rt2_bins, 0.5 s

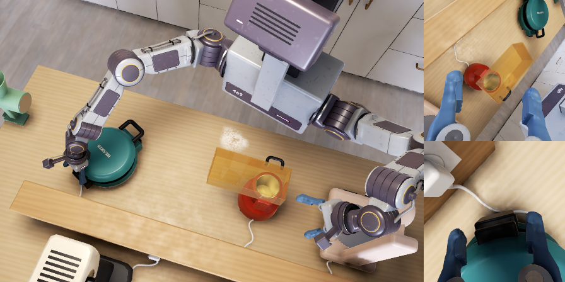R 529 -426 118, 33 -8 -94, -23 -97 0, 72. L 366 245 471, 11 -58 -81, -61 -68 40, 72. Base. Camera 677 114 1322, -38 -17 -91, -53 85 6

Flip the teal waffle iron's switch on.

0 126 130 110 128 128 133 1 128 128 128 128 128 128 0 128 128 128
